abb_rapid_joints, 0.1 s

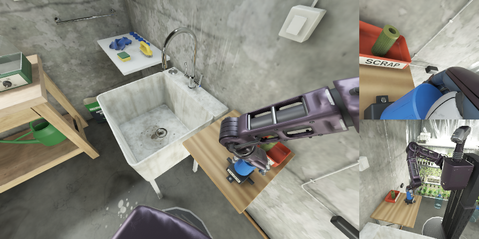R joints 117 -1 -133 118 -88 78 -9, 394 -38 93, 0 0 -100, 45 -89 0, 69, tips 13 -1 105, 17 80 106, 4 81 106, -11 80 102, -23 81 90. Torso joints 711. Base. Camera 114 43 547, 52 37 -77, 58 -82 0
MoveAbsJ [116.9,-1.4,-132.7,117.9,-87.8,77.7,-8.8], vmax, fine, tool0;
g_MoveTo 68.7;
Set_thumb [12.6,-1.0,104.7];
Set_index [17.4,80.1,105.6];
Set_middle [3.9,80.5,105.8];
Set_ring [-10.7,80.4,102.3];
Set_little [-23.2,80.7,89.5];
Set_torso [711.4];
Set_base [0.0,0.0,0.0];

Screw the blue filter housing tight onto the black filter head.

MoveAbsJ [120.0,1.9,-136.3,130.2,-110.9,71.4,-20.1], vmax, fine, tool0;
g_MoveTo 68.6;
Set_thumb [12.6,-0.9,104.7];
Set_middle [4.0,81.0,105.7];
Set_ring [-10.7,80.6,102.3];
Set_little [-23.7,80.5,89.2];
Set_base [0.1,0.0,0.0];
